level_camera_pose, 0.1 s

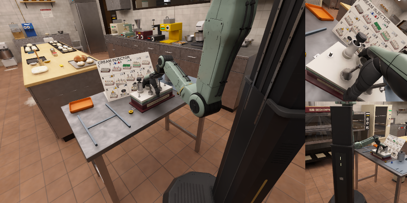R -40 461 870, -2 100 2, -64 -3 77, 115, tips 20 -17 145, 27 133 144, 5 132 147, -16 132 142. Base. Camera 535, -3 53 85, 100 6 0
R490615468498600502436497577115t500500500i500500500m500500500r500500500 B500500500

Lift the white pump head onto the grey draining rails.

R490612468498600502437497577115t498534504i499478506m501483503r500494502
